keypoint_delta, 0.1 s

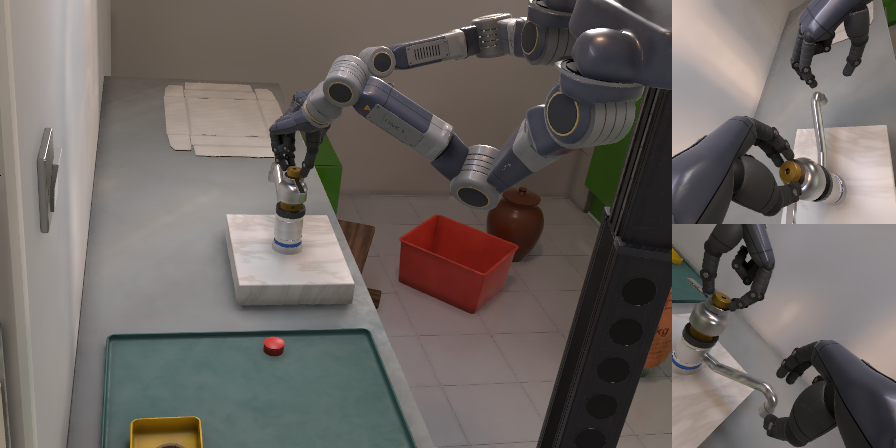R 2 676 1653, -29 94 -18, -80 -34 -49, 46, tips 15 16 124, 24 77 126, 6 78 126, -10 40 67, -22 40 59. L -2 657 1481, 1 100 0, 72 0 -69, 25, tips 16 -26 124, 24 -67 125, 6 -67 125, -10 -41 58, -22 -40 52. Base. Camera 884, 5 46 89, 99 -11 0

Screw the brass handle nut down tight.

R500500500503501502496498498t500500500i500500500m500500500r500501500l500500500 L500500501514500518483501480t499501500i500499500m500499500r500501505l501501505 B500500500
